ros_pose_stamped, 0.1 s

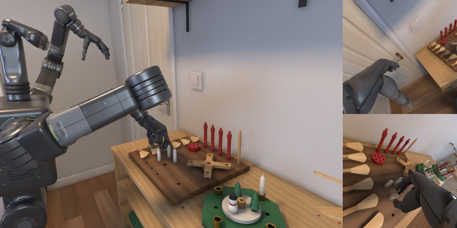R 449 -96 85, 0 0 -100, 65 -76 0, 25, tips 15 26 124, 24 65 126, 6 67 125, -10 40 66, -21 39 59. L 330 306 452, 0 0 -100, -100 0 0, 96, tips 15 12 123, 21 -106 124, 4 -106 125, -13 -107 122, -28 -104 102. Base. Camera 113 -785 437, 49 83 -27, 86 -52 -4
right_pose: {position: {x: 0.4485, y: -0.0955, z: 0.0850}, orientation: {x: -0.939, y: -0.344, z: 0.000, w: 0.001}}
right_gripper: {position: 0.0248}
right_thumb: {thumb_x: 0.0154, thumb_y: 0.0261, thumb_z: 0.1242}
right_index: {index_x: 0.0238, index_y: 0.0647, index_z: 0.1258}
right_middle: {middle_x: 0.0060, middle_y: 0.0672, middle_z: 0.1251}
right_ring: {ring_x: -0.0098, ring_y: 0.0405, ring_z: 0.0656}
right_little: {little_x: -0.0212, little_y: 0.0390, little_z: 0.0592}
left_pose: {position: {x: 0.3301, y: 0.3055, z: 0.4517}, orientation: {x: 0.707, y: -0.707, z: 0.001, w: 0.002}}
left_gripper: {position: 0.0960}
left_thumb: {thumb_x: 0.0150, thumb_y: 0.0120, thumb_z: 0.1231}
left_index: {index_x: 0.0211, index_y: -0.1057, index_z: 0.1242}
left_middle: {middle_x: 0.0040, middle_y: -0.1062, middle_z: 0.1253}
left_ring: {ring_x: -0.0125, ring_y: -0.1069, ring_z: 0.1215}
left_little: {little_x: -0.0281, little_y: -0.1044, little_z: 0.1022}
base: {forward: 0.0000, left: 0.0000, turn_left: 0.000}

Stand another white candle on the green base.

right_pose: {position: {x: 0.4490, y: -0.0955, z: 0.0721}, orientation: {x: -0.939, y: -0.344, z: 0.000, w: 0.000}}
right_gripper: {position: 0.0163}
right_thumb: {thumb_x: 0.0146, thumb_y: 0.0292, thumb_z: 0.1243}
right_index: {index_x: 0.0238, index_y: 0.0587, index_z: 0.1258}
right_middle: {middle_x: 0.0060, middle_y: 0.0622, middle_z: 0.1251}
right_ring: {ring_x: -0.0099, ring_y: 0.0404, ring_z: 0.0658}
right_little: {little_x: -0.0211, little_y: 0.0396, little_z: 0.0585}
left_pose: {position: {x: 0.3305, y: 0.3055, z: 0.4517}, orientation: {x: 0.707, y: -0.707, z: 0.001, w: 0.002}}
